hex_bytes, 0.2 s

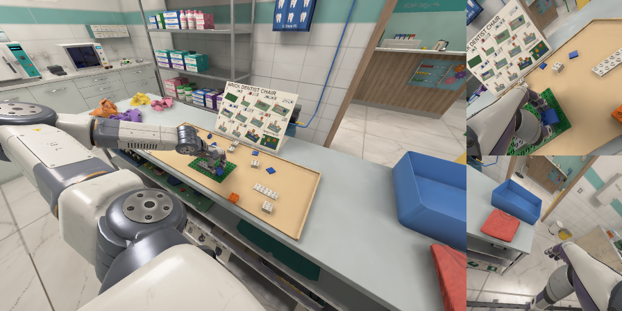R 537 209 -280, 0 100 0, 78 0 62, 96, tips 15 -12 123, 21 106 124, 4 106 125, -13 107 122, -28 104 102. L -65 467 485, 3 100 -1, -60 1 -80, 26, tips 14 -27 124, 23 -67 125, 6 -67 125, -10 -43 56, -22 -42 50. Base. Head 52 39. Camera 517, 0 63 78, 100 0 0

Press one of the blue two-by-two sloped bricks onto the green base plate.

8008008008008008000008008008008008008008008008008008008008008008007F77FF8208057EC7E4E38800800800800800800800800800800800800800800800800800800800800
